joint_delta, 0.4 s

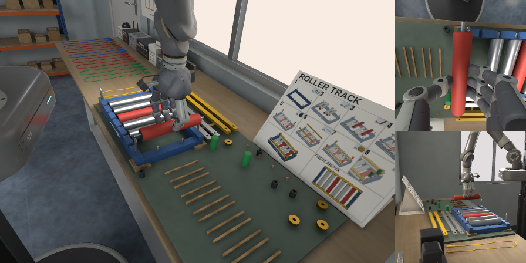R joints 11 36 43 126 -52 39 -56, 437 200 968, -2 4 -100, -33 94 4, 28, tips 0 -27 175, 30 25 178, 0 25 177, -30 25 178. Torso joints 871. Base. Camera 341 -391 1363, 24 78 -58, 97 -24 8

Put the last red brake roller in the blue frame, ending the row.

R396538465481475468600485t500523491i500488496m500489496r500487496 B500500500
